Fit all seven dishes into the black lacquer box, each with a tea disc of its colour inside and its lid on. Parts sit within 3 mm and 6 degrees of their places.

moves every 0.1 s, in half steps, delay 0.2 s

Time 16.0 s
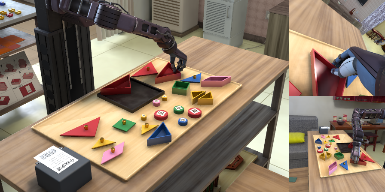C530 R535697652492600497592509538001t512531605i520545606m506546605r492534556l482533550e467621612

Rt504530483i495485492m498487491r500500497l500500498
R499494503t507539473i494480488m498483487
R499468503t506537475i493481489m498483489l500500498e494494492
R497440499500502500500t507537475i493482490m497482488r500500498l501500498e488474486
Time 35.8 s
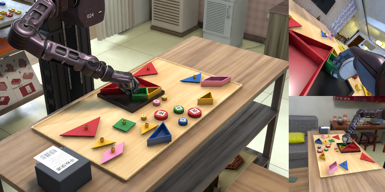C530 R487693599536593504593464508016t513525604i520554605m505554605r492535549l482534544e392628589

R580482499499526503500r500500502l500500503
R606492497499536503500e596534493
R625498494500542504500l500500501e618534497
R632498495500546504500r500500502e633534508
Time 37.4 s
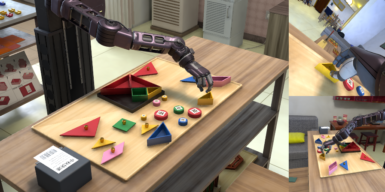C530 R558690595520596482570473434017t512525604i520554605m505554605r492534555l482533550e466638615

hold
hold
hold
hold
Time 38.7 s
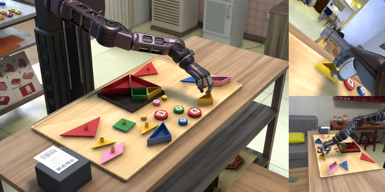C530 R558691594520596481570472434016t512525604i520554605m505554605r492534555l482533550e466639615

R499520503t500503500i500497500m500496500
R499508503t500503500i500496500m500496500
Rt500503500i500496500m500496500
Rt500503500i500496500m500496500
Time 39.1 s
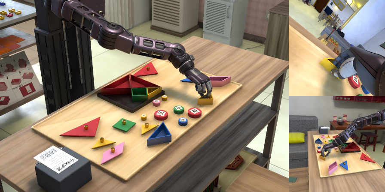C530 R558697594520596481570472434006t513530604i520549605m505548605r492534555l482533550e467642618

Rt500504500i500496500m500496500
Rt500499500i500496500m500501500
R498484501t501508497i499497499m499496498
R500456500t503523489i498490495m499489493r500500498l500500498
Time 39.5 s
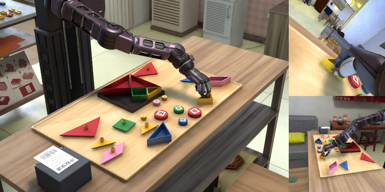C530 R558697595520596481569472434001t513532605i520545605m506545606r492534555l482533550e467642618

R488434502500492500500t505536479i496485491m498482489l501500498
R460428505500478500500t506537476i496482490m498482488r500500497e443452426
R430442505500462500500m496481488l501500498
R410470504500450500500i495482490r500500498
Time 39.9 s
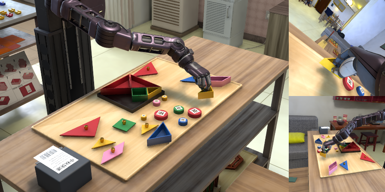C530 R557688595521596482572472436000t513534604i520544605m507544605r492534554l482533548e465639614

R399490505500442500500i496481489r500500498l500500498
R395498507501440502500r500500498l500500498
R396500509501440502500
R396500509501438502500i495482490r500500498l500501498e402446463
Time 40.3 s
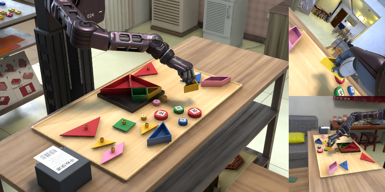C530 R539682595526596489589472464000t513535603i520544605m505544605r492534551l482533546e445632597

R410500508501446502500e429436476
R435498505502462499500e457438486
R457500504502474499500r500501499l500501499
R464500505501478502500e488450499
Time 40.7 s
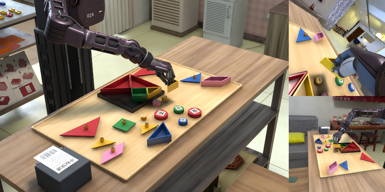C530 R522682596527596498596473497000t513535603i520544605m506544605r492534549l482534544e425623589

R465498502501482502500e479478499
R465500502500482500500r499501499
R451502505500472500500
R429498507500458500500
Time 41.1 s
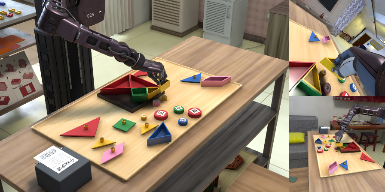C530 R514682597527596503595473513000t513535603i520544605m506544605r492535548l482535543e421615588

R411496506500448500500
R404496507500442500500
R405498509500442500500
R407498508500444500500
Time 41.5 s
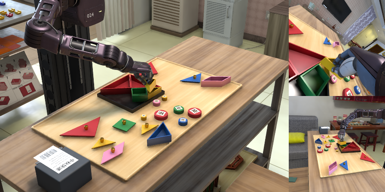C530 R498682597525596511588473540000t513535603i520544605m506544605r491535548l482535543e407627587

R422504506500452500500
R444516504501464502500
R466520504501478502500
R486512503
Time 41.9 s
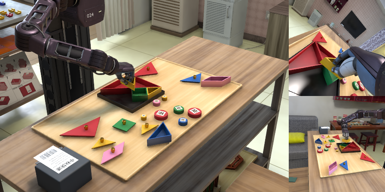C530 R481683599520596519568472568000t513535603i520544605m506544605r491535548l482535543e397630589

R496504502
hold
hold
R499504503493496504500
R499508503488494506500t505534477i495481489m498481487r500501499
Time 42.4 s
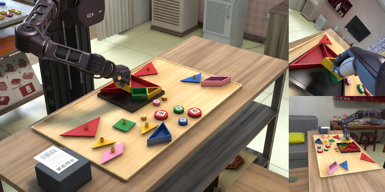C530 R478685599518596521564472572000t513535603i520544605m506544605r491535548l482535543e397631589

R502512504488494506500
R502518504489496506500e510494497
R501522502
R501526502
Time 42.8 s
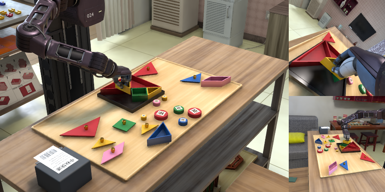C530 R478687599514598515562480576000t513535603i519544605m505544605r491536547l482535543e398631589

R501524502
R502522504
R502518504
R500514504
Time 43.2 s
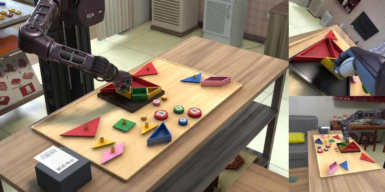C530 R478692599513598513562482577000t513535603i519544605m505544605r491536547l482535543e400632589

R500508504
hold
hold
hold
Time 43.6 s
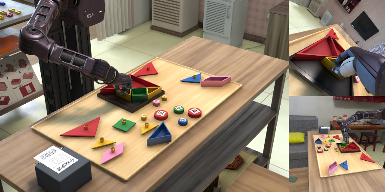C530 R478695599513598513562482577000t513535603i519544605m505544605r491536547l482535543e401633589

Rt502519491i498490495m499490494
R501500502t499500500i500499500m500499500
Rt500498500i500502500m500502500
Rt500497500i500504500m502504500
R499490503t500493500i500508500m501510500r500500501l500500501
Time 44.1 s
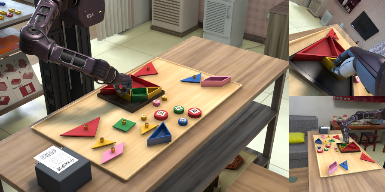C530 R478695599513598513562482577000t512533604i519546605m503544605r491536547l482535543e401633589

R499478503t500491500i500508500m501509500r500497503l500499503
R500468500t500494500i501505500m501506500r500498505
R504464503500502500500r500499503l501499504
R521468510500510500500r500500502l500500503
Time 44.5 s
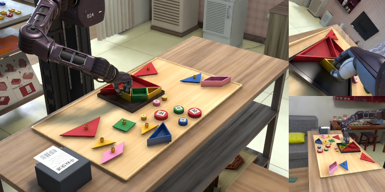C530 R478693599513598513562482577015t512526604i519553605m505554605r491534549l482534545e400633589

R541476517502522499500r500500502
R566488527502536499500t500500501
R585496533502548499500r500500502l500500501e536488495
R595500536501554497500r500500502e551480494
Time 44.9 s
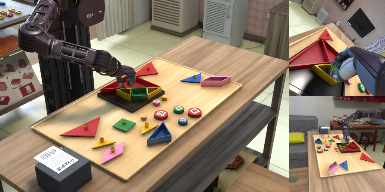C530 R484687601515598512569481570017t512524604i520554605m505554605r491534552l481534548e400631588

R598500537501556497500e571466495
R590498534501550497500r500500502e575460497
R576496533502542495500r500500501e562480502
R568498530502538495500e551520507
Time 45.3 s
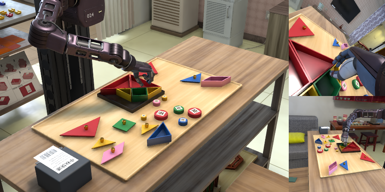C530 R500687606518598507588481544017t512524605i520554605m505554605r491534554l481534549e411627587

R578500534501544497500e553560515
R593500535501554497500e569576525
R602498535500560496500
R604498536499560494500
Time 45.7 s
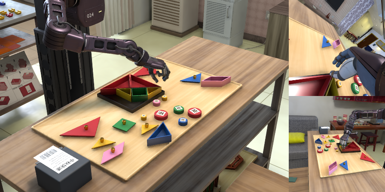C530 R518687614521598502597479513017t512524605i520554605m505554605r491534555l481534549e423629589

R605498538499560494500
R603498539497560495500
R603500539498560496500
R602500540498558496500e620512605
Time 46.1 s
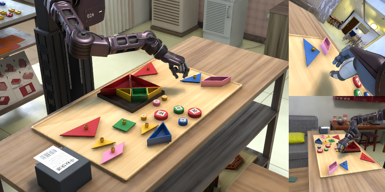C530 R539687620523597493593476474017t512524605i520554605m505554605r491534555l481534549e442642598

R597500540498556496500
R588500535496550497500e605484624
R564512528497538499500e578480608
R541520519497526499500e551486586
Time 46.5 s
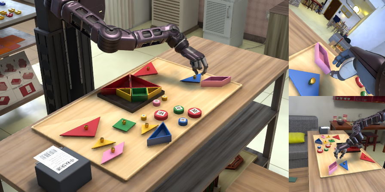C530 R559687628521596484576474441017t512524605i520554605m505554605r491534555l481534549e466646618

R518516509497514499500
hold
hold
R498500501
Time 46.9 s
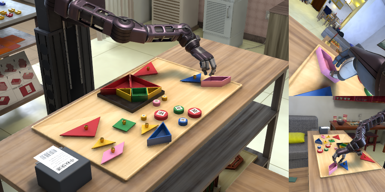C530 R566690631519596480566472430017t512524605i520554605m505554605r491534555l481534549e478643636

hold
hold
R498516501t500506500i500496500m500495500l501499501
R500532500
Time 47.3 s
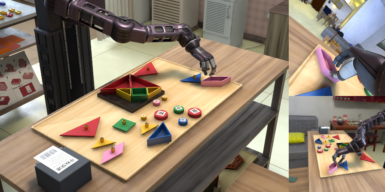C530 R566690631519596479566472430017t512524605i520554605m505554605r491534555l481534549e478643636

R500536500t500506500i500496500m500495500
R498526501500500500500t500506500i500496500m500495500
R496514502t500505500i500496500m500495500
Rt500506500i500496500m500495500
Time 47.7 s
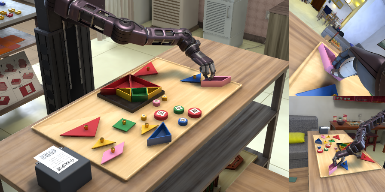C530 R567695630519596480566472430008t513530605i520551605m505550605r492534555l482533550e478645639

Rt500501500i500495500m500499500
Rm500500499
Rt502518493i498493497m499491495r500500499l500500499
R501496502t504533482i496487493m498484491r500500497l500500498
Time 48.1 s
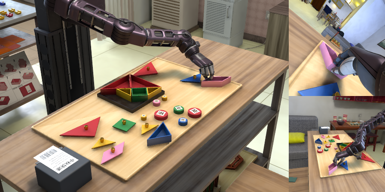C530 R566697630519596480566472430001t513533605i521546606m506547606r492534555l482533550e478646639

R501476502t507541472i495482489m498480487
R499450503t507539473l501500498
R498430501t507537474i496481489m497480487r500500498l501501498
R498422501t506537475m498479487r500500498
